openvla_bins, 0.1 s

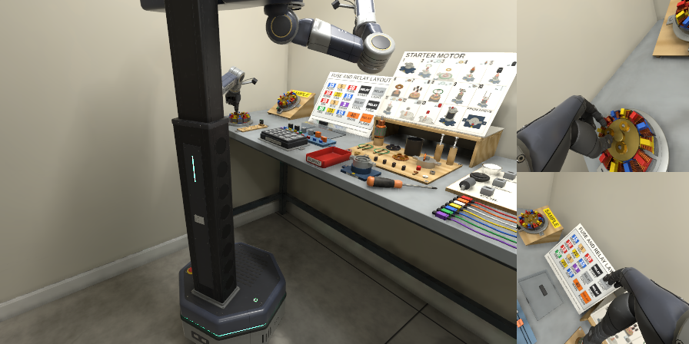R 412 -497 1189, 1 92 40, 50 -35 79, 96, tips 15 -12 123, 21 106 124, 4 106 125, -13 107 122, -28 104 102. L -125 -351 1619, -1 89 46, 25 45 -86, 7, tips 15 -31 124, 16 -63 124, 6 -43 74, -10 -41 65, -21 -39 60. Base. Camera 1267, -1 -91 -40

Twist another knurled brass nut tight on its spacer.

128 128 128 128 128 128 255 128 128 128 128 128 128 128 128 128 128 128 128 128 128 128 128 131 130 128 128 128 10 128 125 127 128 131 127 127 128 127 128 128 126 128 128 128 128 128 128
